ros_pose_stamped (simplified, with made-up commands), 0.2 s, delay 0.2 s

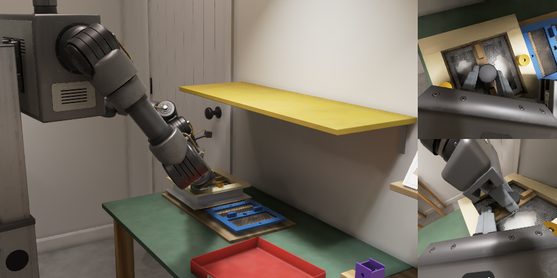R 562 34 860, 47 80 -37, 86 -51 1, 0. L 625 34 858, 40 -30 -87, -61 -79 0, 38. Base. Camera -462 -1445 1456, 58 78 -24, 80 -60 0
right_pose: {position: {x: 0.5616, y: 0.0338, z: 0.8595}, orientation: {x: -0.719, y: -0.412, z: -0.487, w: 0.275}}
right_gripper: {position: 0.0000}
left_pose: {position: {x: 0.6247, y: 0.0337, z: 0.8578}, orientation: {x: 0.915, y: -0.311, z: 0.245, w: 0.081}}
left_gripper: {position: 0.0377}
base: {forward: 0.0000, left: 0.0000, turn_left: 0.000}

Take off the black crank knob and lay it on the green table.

right_pose: {position: {x: 0.5602, y: 0.0323, z: 0.8526}, orientation: {x: -0.724, y: -0.414, z: -0.480, w: 0.272}}
left_pose: {position: {x: 0.6252, y: 0.0328, z: 0.8666}, orientation: {x: 0.914, y: -0.312, z: 0.244, w: 0.082}}
left_gripper: {position: 0.0002}
